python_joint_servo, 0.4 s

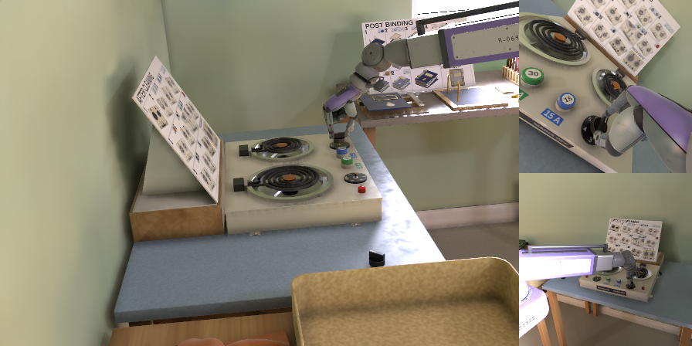R joints 29 78 68 28 -50 -50, 627 -232 98, 0 0 -100, 99 14 0, 8, tips 15 26 122, 15 66 123, 7 32 70, -8 29 64, -17 31 56. Torso joints 692. Base. Camera 662 1345 662, 11 -91 -39, -99 -9 -8
arm.servo_j([0.511, 1.361, 0.068, 0.495, -0.880, -0.872])
arm.gripper.move(0.008)
arm.move_thumb(0.015, 0.026, 0.122)
arm.move_index(0.015, 0.066, 0.123)
arm.move_middle(0.007, 0.032, 0.070)
arm.move_ring(-0.008, 0.029, 0.064)
arm.move_little(-0.017, 0.031, 0.056)
torso.move(0.692)
base.move(0.000, 0.000, 0.000)

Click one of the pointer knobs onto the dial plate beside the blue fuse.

arm.servo_j([0.511, 1.345, 0.070, 0.502, -0.865, -0.883])
arm.gripper.move(0.000)
arm.move_thumb(0.021, 0.067, 0.099)
arm.move_index(0.025, 0.021, 0.101)
arm.move_ring(-0.008, 0.029, 0.062)
arm.move_little(-0.016, 0.031, 0.057)
